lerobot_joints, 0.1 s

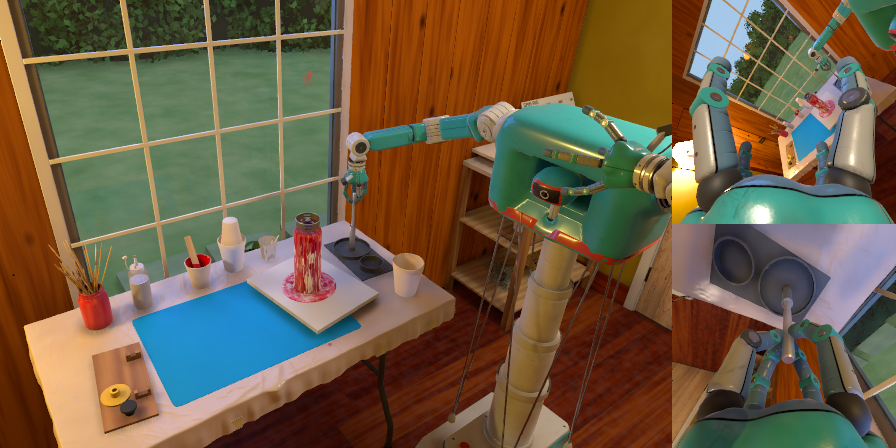R joints -23 65 19 86 69 -85 94, 218 -679 221, -1 1 -100, -38 -92 -1, 1, tips 0 -7 123, 16 0 123, 0 7 123, -4 0 122. L joints 62 43 5 88 -53 89 -128, 430 202 756, -13 -99 -11, -98 14 -14, 126, tips 0 73 123, 73 0 123, 0 -73 123, -73 0 123. Torso joints 614. Base. Camera 1298 661 1101, -52 -70 -50, -81 58 3
{"right_j1.pos": -23.1, "right_j2.pos": 64.6, "right_j3.pos": 19.2, "right_j4.pos": 86.1, "right_j5.pos": 68.8, "right_j6.pos": -84.9, "right_j7.pos": 93.8, "right_grip.pos": 1, "right_thumb_x.pos": 0.0, "right_thumb_y.pos": -7.5, "right_thumb_z.pos": 122.5, "right_index_x.pos": 15.7, "right_index_y.pos": 0.0, "right_index_z.pos": 122.6, "right_middle_x.pos": 0.0, "right_middle_y.pos": 7.2, "right_middle_z.pos": 123.1, "right_ring_x.pos": -3.9, "right_ring_y.pos": 0.0, "right_ring_z.pos": 121.7, "left_j1.pos": 61.5, "left_j2.pos": 43.0, "left_j3.pos": 5.0, "left_j4.pos": 87.7, "left_j5.pos": -52.7, "left_j6.pos": 89.5, "left_j7.pos": -127.7, "left_grip.pos": 100, "left_thumb_x.pos": 0.0, "left_thumb_y.pos": 72.7, "left_thumb_z.pos": 123.1, "left_index_x.pos": 72.8, "left_index_y.pos": 0.0, "left_index_z.pos": 123.1, "left_middle_x.pos": 0.0, "left_middle_y.pos": -72.8, "left_middle_z.pos": 123.1, "left_ring_x.pos": -72.8, "left_ring_y.pos": 0.0, "left_ring_z.pos": 123.1, "t1.pos": 614.4, "forward.pos": 0.0, "left.pos": 0.0, "turn_left.pos": 0.0}

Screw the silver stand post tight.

{"right_j1.pos": -21.5, "right_j2.pos": 62.2, "right_j3.pos": 21.0, "right_j4.pos": 85.4, "right_j5.pos": 66.0, "right_j6.pos": -87.6, "right_j7.pos": 115.8, "right_grip.pos": 0, "right_thumb_x.pos": 0.0, "right_thumb_y.pos": 15.4, "right_thumb_z.pos": 105.6, "right_index_x.pos": -16.3, "right_index_y.pos": 0.0, "right_index_z.pos": 98.8, "right_middle_x.pos": 0.0, "right_middle_y.pos": -25.5, "right_middle_z.pos": 95.2, "right_ring_x.pos": 23.9, "right_ring_y.pos": 0.0, "right_ring_z.pos": 95.9, "left_j1.pos": 61.6, "left_j2.pos": 42.9, "left_j3.pos": 4.9, "left_j4.pos": 87.7, "left_j5.pos": -52.7, "left_j6.pos": 89.4, "left_j7.pos": -127.7, "left_grip.pos": 100, "left_thumb_x.pos": 0.0, "left_thumb_y.pos": 72.7, "left_thumb_z.pos": 123.1, "left_index_x.pos": 72.8, "left_index_y.pos": 0.0, "left_index_z.pos": 123.1, "left_middle_x.pos": 0.0, "left_middle_y.pos": -72.8, "left_middle_z.pos": 123.1, "left_ring_x.pos": -72.8, "left_ring_y.pos": 0.0, "left_ring_z.pos": 123.1, "t1.pos": 614.3, "forward.pos": 0.0, "left.pos": 0.0, "turn_left.pos": 0.0}
